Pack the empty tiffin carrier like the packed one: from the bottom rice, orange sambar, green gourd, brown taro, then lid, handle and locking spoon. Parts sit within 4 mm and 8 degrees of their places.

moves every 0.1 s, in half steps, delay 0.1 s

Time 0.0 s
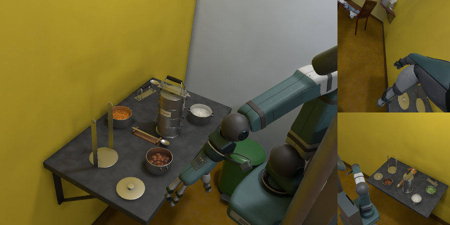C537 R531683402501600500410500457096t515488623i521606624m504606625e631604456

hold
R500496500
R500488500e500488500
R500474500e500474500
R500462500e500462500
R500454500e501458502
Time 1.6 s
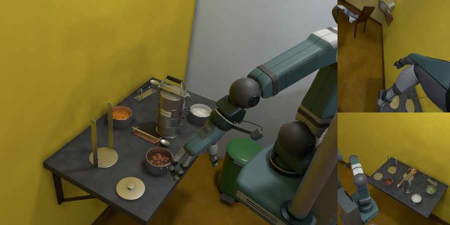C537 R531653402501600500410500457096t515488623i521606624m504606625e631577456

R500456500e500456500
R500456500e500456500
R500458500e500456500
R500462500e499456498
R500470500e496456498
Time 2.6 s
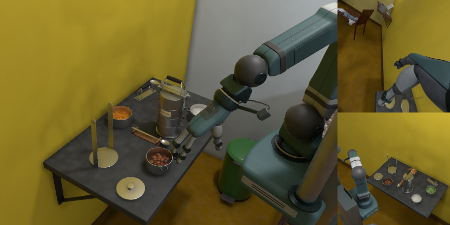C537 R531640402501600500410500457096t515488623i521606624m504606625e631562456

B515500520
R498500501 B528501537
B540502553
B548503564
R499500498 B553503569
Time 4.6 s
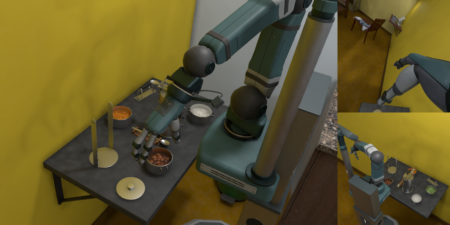C537 R503640407501600500421500439096t515488623i521606624m504606625e590562479

B496501423
B496501420
R498500501 B496501418
B496501417
B496501416
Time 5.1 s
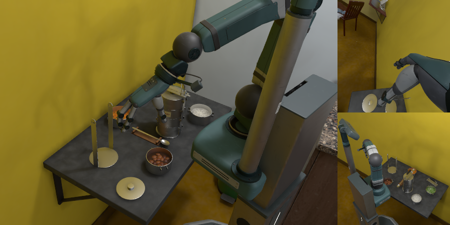C537 R493640432501600500406500465096t515488623i521606624m504606625e597562477

B496501418
R501500502 B496501421
B496501425
B497501431
B498501438
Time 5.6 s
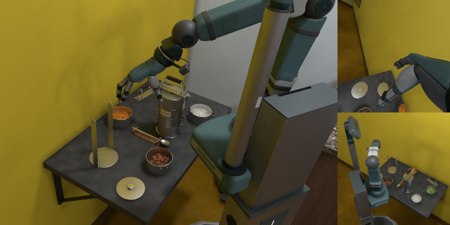C537 R491640459500600500400500492096t515488623i521606624m504606625e603562472

B498501445
B498501453
B498501463
R499498498 B499501473
B499501483
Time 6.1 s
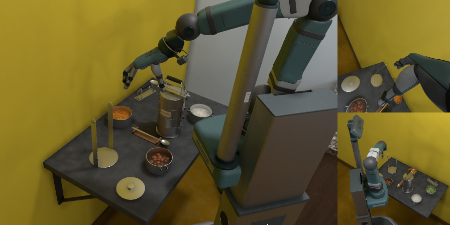C537 R493640474500600499400500508096t515488623i521606624m504606625e606562469

R499500498
hold
R502500499
hold
hold
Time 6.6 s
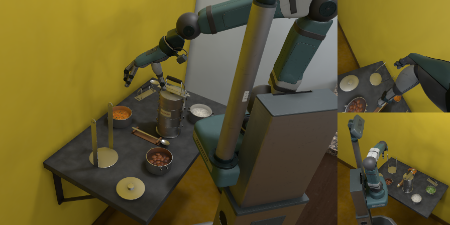C537 R493640475500600499400500509096t515488623i521606624m504606625e606562469

hold
R509502520500506496500t500506501i500494501m500493500
R520504544499514489500t500512501i500488501m500488500
R532506569497522483500i500486501m500488500
R541508589498528480500t500513500i500488500m500488500
R550514605495536480500t500512500i500489500m500488500
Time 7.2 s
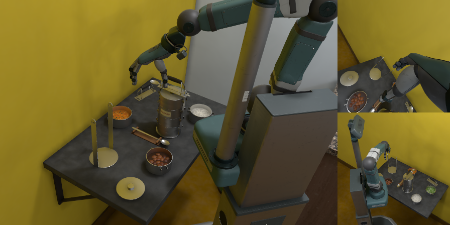C537 R499642487510599497403511523076t515501624i521591626m504593625e606562467

R558520614493542479500t500513500i500489500m500488500
R565526619492546482500t500513500i500489500m500488500
R571530621491550484500t500512500i500489500m500488500
R574532619490552487500t500510500i500490500m500489500
R576534618490554490500t500503500i500494500m500495500
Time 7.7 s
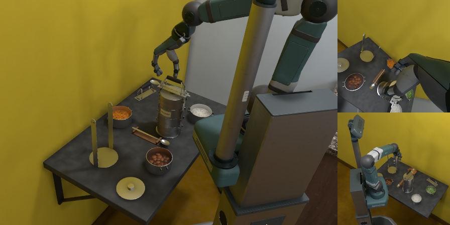C537 R514647511520597483420526555043t515518624i521576626m504576625e600561464

R578540617490554490500t500502500i500496500m500496500
R578544614489554493500t500499500i500499500m500499500
R579554611490552494500t500507499i500494499m500497499
R578564605490550494500t500503500i500499500m500499500
R574576598488546495500t501508499i500495499m500497500
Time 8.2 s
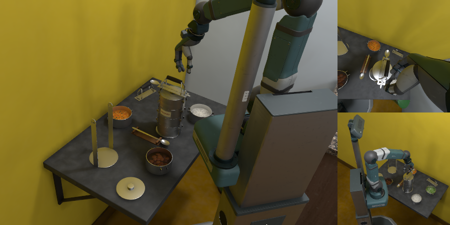C537 R532659537514592464456538581032t515523624i521568625m504570625e588560473

R569584594488544495500t500499500i500503500m500500501
R566594584488540495500
R561600576488536495500m500501500
R555608568489534497500
R549610562489532497500
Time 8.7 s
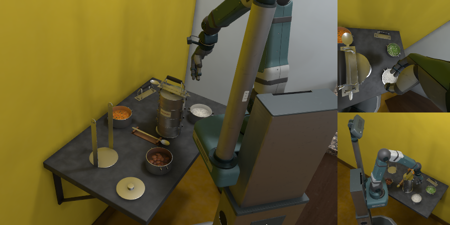C537 R547681557502587450489550586032t515523624i521571625m504570626e578566499

R547612558489530497500
R545610555489528497500
R538600547490526499500
R532584540492522498500
R524562530495514498500
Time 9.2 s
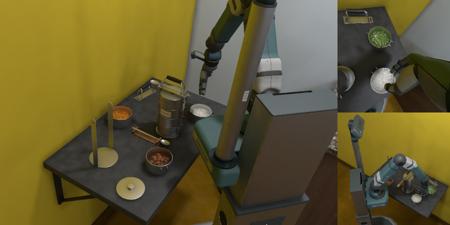C537 R558710571490580441513559579032t515523624i521571625m504570625e576581525

R516542521497510499500
R508520509
R502506503
hold
hold
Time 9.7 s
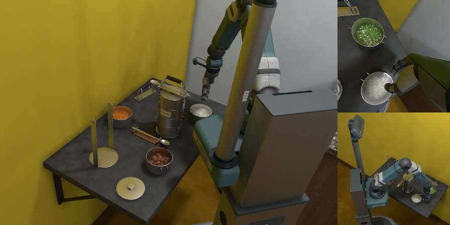C537 R560715574488580441517560578032t515523624i521571625m504570625e576585530

hold
R497516499
R496532500
R496544500500498500500
R498546501
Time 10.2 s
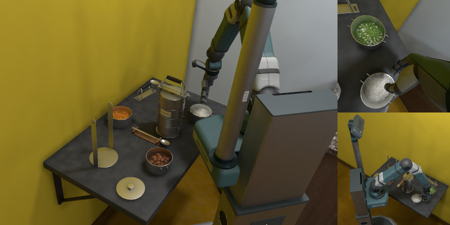C537 R559722574488580441516561578032t515523624i521571625m504570625e575589533

R500542500
R500534500
R502520499
R500508500
hold
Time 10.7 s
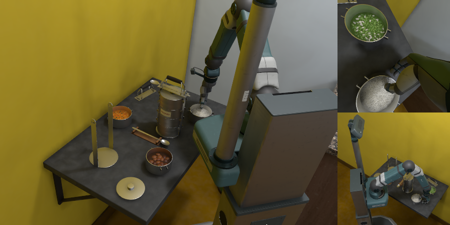C537 R559728574488580441516560578032t515523624i521571625m504570625e575593537

R500500500
Rt500504500i500496500m500495500
hold
Rt500504500i500496500m500495500
Rt500503500i500496500m500495500
Rt500503500i500496500m500495500
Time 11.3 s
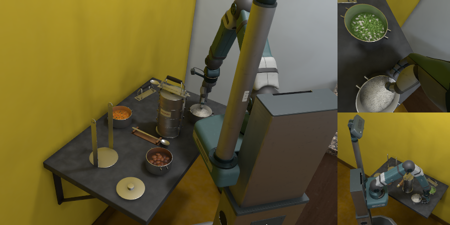C537 R559728574488580441516560578024t515527624i521567625m504565625e575593537

Rt500503500i500496500m500495500
Rt500503500i500496500m500494500
Rt500503500i500496500m500495500
Rt500503500i500495500m500499499
Rt500498500i500495500m500500499
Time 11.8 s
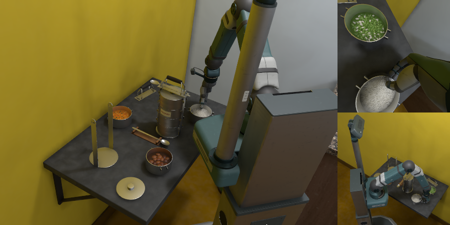C537 R559728574488580441516560578013t515531624i521561625m504558626e575593537

Ri500495500
Ri500495500
Rt500502500i500499499
Rt500507499i500497499m500499500
Rt500508498i500498498
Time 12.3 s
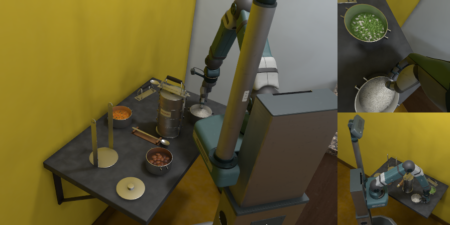C537 R559728574488580441516560578012t515530624i521555625m504558625e575593537

Rt500507499i500497499m500498500
Rt500506499i500496499m500497499
Rt501506499
Rt501508498i499494498m500497499
Rt501509497
Ri499494498
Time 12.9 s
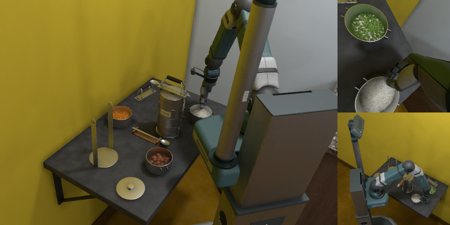C537 R559728574488580441516560578004t515535624i521554625m504555624e575593537

Rm500498499
Ri500494498
hold
hold
hold
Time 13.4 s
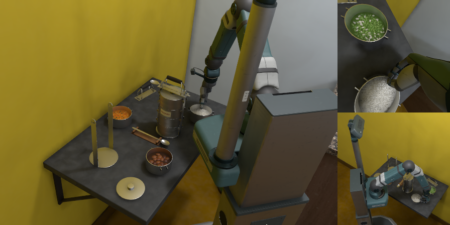C537 R559728574488580441516560578002t516537623i521553625m504554624e574593537

hold
hold
R500496500
R500476500
R497452499
